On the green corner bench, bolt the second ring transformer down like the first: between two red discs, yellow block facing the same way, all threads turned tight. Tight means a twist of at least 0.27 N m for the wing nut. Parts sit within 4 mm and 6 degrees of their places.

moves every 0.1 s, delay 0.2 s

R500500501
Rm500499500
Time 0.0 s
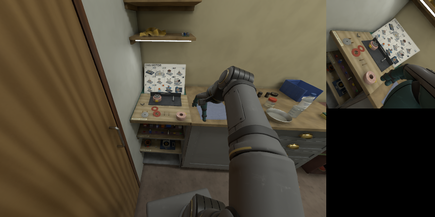C538 R538577343500600500480500598081t513490603i518589604m503590605e527551245

Ri498500500m500484499
Ri496500500m500463488
R501500501m501452468
Ri497500500m502462462
hold
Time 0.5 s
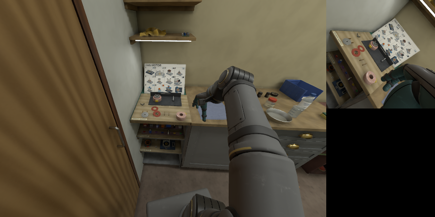C538 R538577343500600500480500598070t513490603i515589604m504555595e527551245

Ri499500500m501495487
Rm500498494
Rm500500496
B503500499
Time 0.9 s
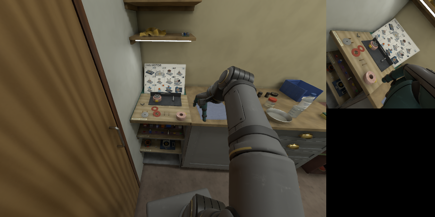C538 R538578343500600500480500598060t513489603i513589604m505536566e527551245

B511501497
Rm500500499 B522501494
B534502490
B544503487
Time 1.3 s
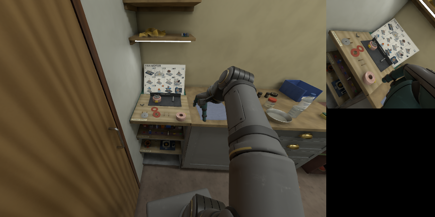C538 R538577343500600500480500598061t513489603i513589604m505537563e526551246

B552503485
B559503483
B565503481
B568504480
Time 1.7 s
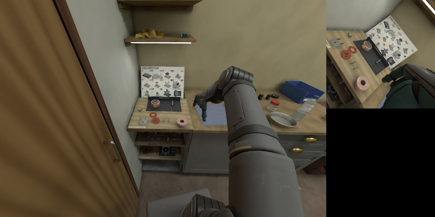C538 R538577343500600500480500598061t513489603i513589604m505536563e527551246

B570504479
B569503479
B567503480
B562503482
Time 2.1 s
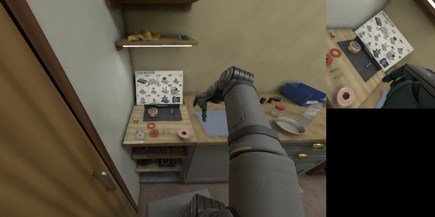C538 R538577343500600500480500598061t513489603i513589604m505536563e527551245

B557503484
B549503486
B540503488
B529502491
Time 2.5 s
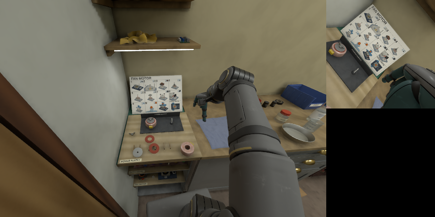C539 R538578343500600500480500598061t513489603i513589604m505536563e527551244

B518501494
hold
hold
hold
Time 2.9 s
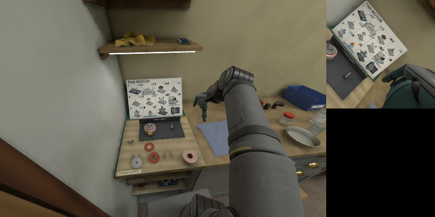C539 R538578343500600500480500598061t513489603i513589604m505536563e527551244

hold
hold
R490506497500497500500t500503501i500497501
R480512492500495500500t500508501i499492500
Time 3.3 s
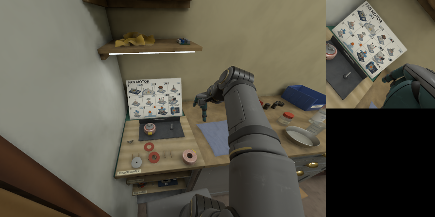C538 R538578343500600500480500598061t513489603i513589604m505536563e527551245

R467520487500491500500t500511497i500489496
R459525484500489500500t500512498i499491499
R452529482500487500500t501517501i501483498m500500498
R449530481499487500500t500499499i500499497m500501500
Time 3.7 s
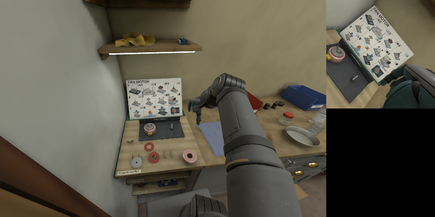C538 R528584339500600500471500596044t513500603i513577602m505536563e526553239

R448531480499486500500t500502498i500499499m500501500
R449531480499486500500t501512497i501491500m500500499
R449531480500486501500t500497497i500504499m500500501
R450530481500486501500t500502500i500497499m500499500e505505490
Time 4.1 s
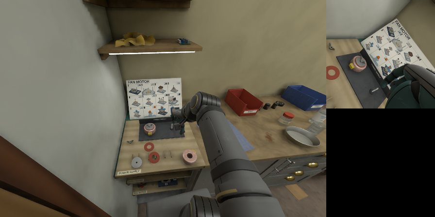C538 R510595331501600500456500590035t513507602i513572602m505537562e527556232

R453528482500487501500t501510499i501490497m500500498
R457525484499489500500t502525496i502476494
R465521487499491500500t502520496i502481495m500500497
R473517490499493501500t501511498i501492498m500500497
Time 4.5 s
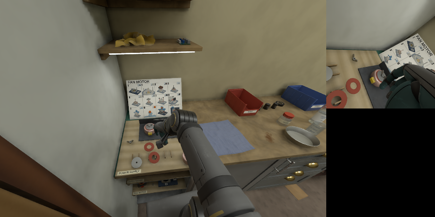C538 R493605325501600500442500582018t514518601i514560600m505537560e529557229

R484510494500495501500t498486500i499510502m500500502
Rt499502492i500498495m500500504
Rt499498492i500502494m500500504
Rt500498492i500504494
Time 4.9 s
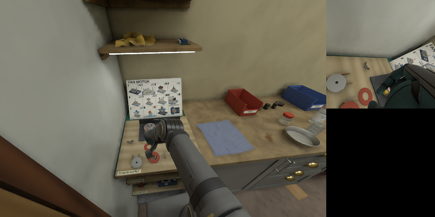C538 R485609322500600500437500578012t514521599i514556598m505537561e530557230

Rt499488497i498513498
Rt499485501i498517501
Rt499484506i499518507
R501500502t499486507i499513507
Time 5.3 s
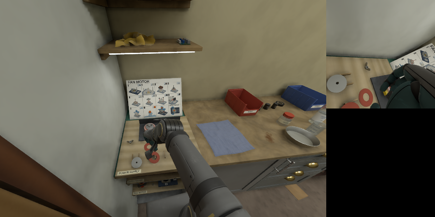C538 R485609322500600500437500577021t513516591i513563592m505537562e530557230

hold
Ri500502502
Rt500498501
hold
hold
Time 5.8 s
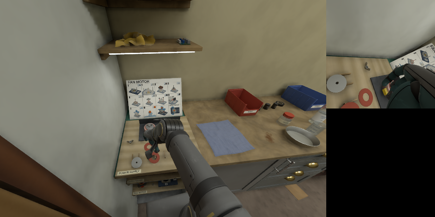C538 R485609322500600500437500577042t513502599i513577599m505537562e530557230

R499507509500496500500
R496516518500490500500
R493526528500484500500
R491533534500480500500
R490537539500477500500
R490540541500476500500
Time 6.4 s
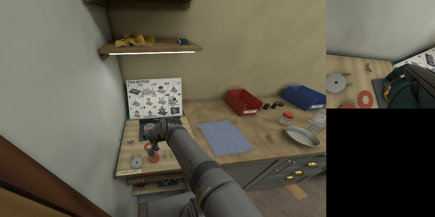C538 R483615328500600500427500569042t513502599i513577599m505537562e532551244

R491538538500477501500
R492534533501480501500
R493527527501484501500
R494521521501487500500
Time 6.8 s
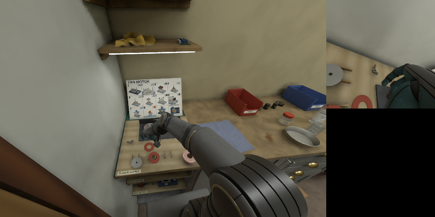C539 R480629341500600499411501545042t513502599i513577599m505537562e529548269

R497512513
hold
hold
hold
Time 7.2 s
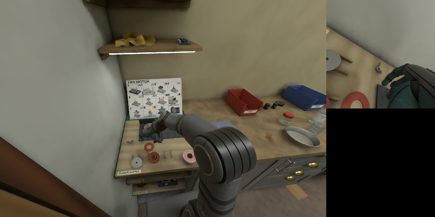C539 R478636348500600500405500532042t513502599i513577599m505537562e528550279

hold
hold
R500499500
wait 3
R501508500
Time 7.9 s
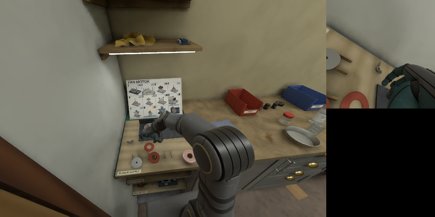C538 R478636348500600500405500532042t513502599i513577599m505537562e528550279

R501516500
R501524500
R500526500
R500524500
R500521500
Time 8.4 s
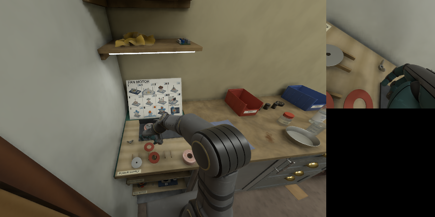C538 R478642348500600500405500532042t513502599i513577599m505537562e527551283

R501517500
R501513500
R501508500
R501504501500499500500
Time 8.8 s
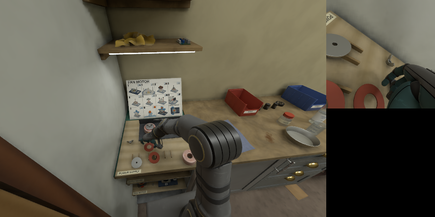C538 R478649348500600500405500532042t513502599i513577599m505537562e527553287

R501501501
hold
hold
R500505500t500505494i500495494
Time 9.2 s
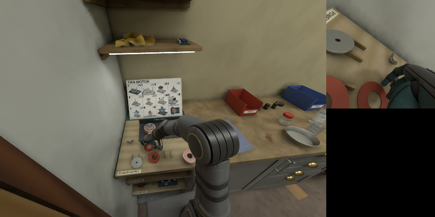C538 R478650348500600500405500531042t513502599i513577599m505537562e527553287

R500508500
R500508500i500495494
Rt500502500i500498500
R499503501t500506499i501494499m500500498
Rm500500497
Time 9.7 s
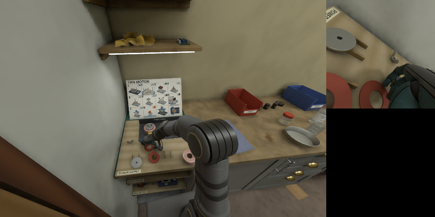C538 R478652348501600500405501531036t513506593i513573593m505537562e526553288

hold
R500501501i500496499m500500497
Rt500501500i499500500m500500497
hold
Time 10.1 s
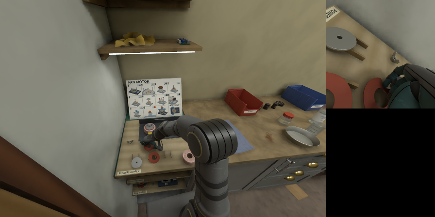C538 R478652348500600500405500531031t513509592i513568592m505537560e526553288

Rt500500499i500500499m500500499
Rm500500502
Rm500500503
hold
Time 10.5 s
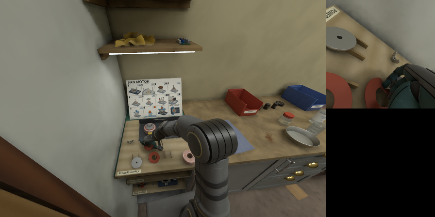C538 R478652348500600500405500531030t513510592i513568592m505537557e526553288

Rm500500502
hold
hold
R501493501m500500501
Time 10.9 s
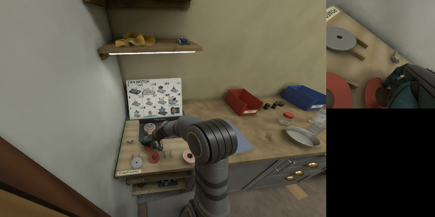C538 R478652348500600500405500531030t513510591i513568591m505537560e526553288

R502485502
R506478506
R511475510
R520475519499500501500
